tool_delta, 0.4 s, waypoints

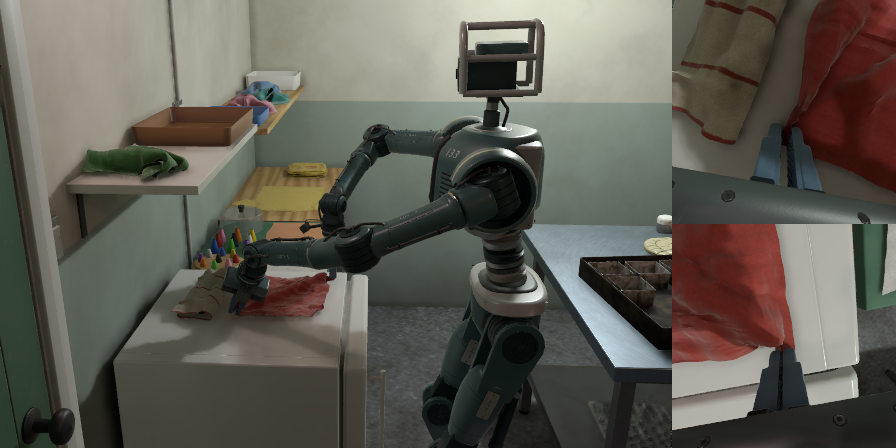R -9 743 1766, 0 100 -1, 5 1 100, 1. L -261 749 1544, -37 87 34, 93 36 8, 8. Base. Camera 773, 0 32 95, 100 0 0

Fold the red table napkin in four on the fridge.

R500500500500500500499 L499500501499500500514 B500500500
